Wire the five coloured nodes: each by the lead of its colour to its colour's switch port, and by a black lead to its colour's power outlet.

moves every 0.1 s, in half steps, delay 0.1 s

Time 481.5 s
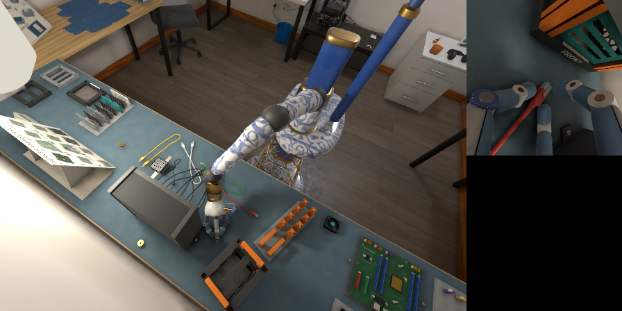C558 R498734299509563423418461459025t500481646i518511647m483510647e547645379

R498506499500500500500
hold
Rt500498501m499500500
Rt500500501i497498499m502498500
Rt500503501i495497500m504497500
hold
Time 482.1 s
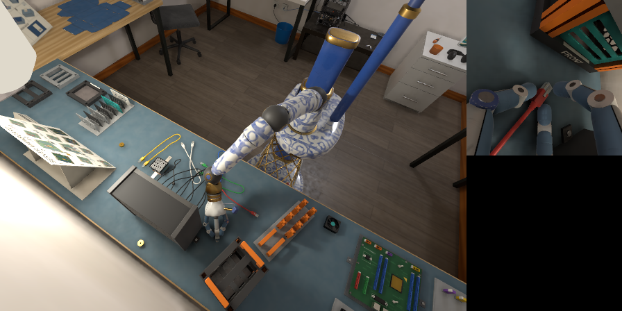C558 R498735299510563423418461458024t500481646i518510647m483510646e547645379

Rt500504501i496497500m504498500
Rt500500501i498499499m501499499
Rt500504498i493496496m507496496
Rt500508495i488493492m513492492
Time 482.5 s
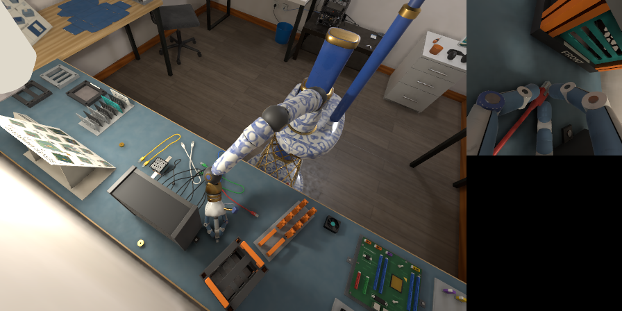C558 R498735299509563423418461458014t500485647i512507646m487508647e547645379

Rt500511494i486492491m515490491
Ri491495494m512490492
Rt500507497i498499500m506491496
Ri498498500m507491496
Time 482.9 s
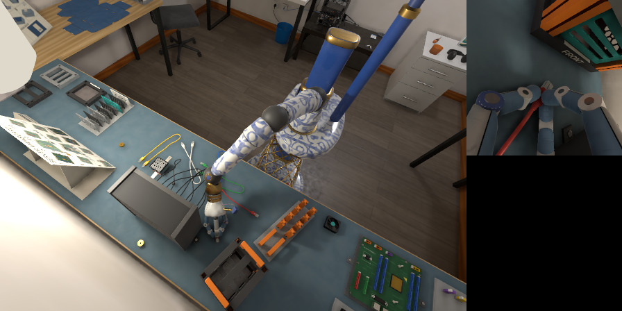C558 R498735299509563423418461459004t500487645i503502640m490509645e547646379

Ri500500501m507490495
Rm507490495
R499498502m506489495
R500490507e508490498
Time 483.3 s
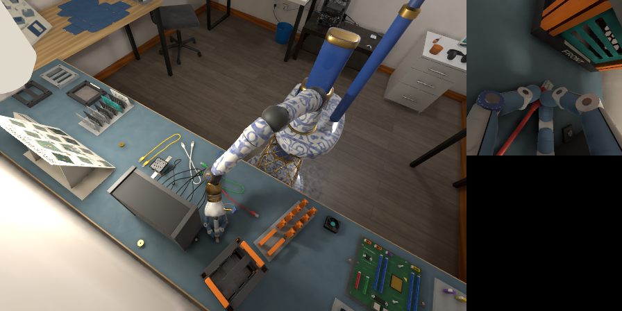C558 R498735299509563423418461459004t500487645i503501641m490509646e547645379

R499478513500502500500
R500462523500504500500t500504498i503502502m502493497
R500450535500508500500
R500438547500514500500i503502502m502492497
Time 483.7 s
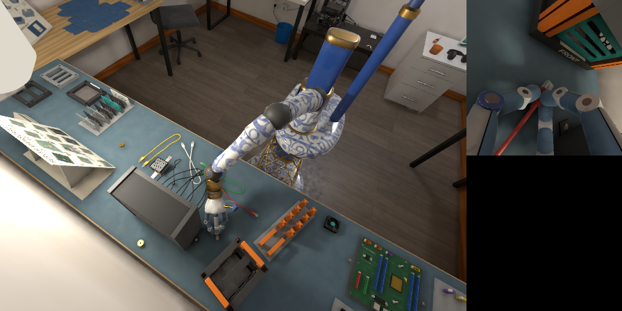C558 R498729302507563422417461461005t500486646i503502641m489508646e549638381

R499430556501520498500t500506498i501501501m505491497
R496422563499524497500t500507497i500499500m507491496
R494418564499530497500t500508496i498498498m509490494
R487420563499536497500t500509495i496498497m510489493
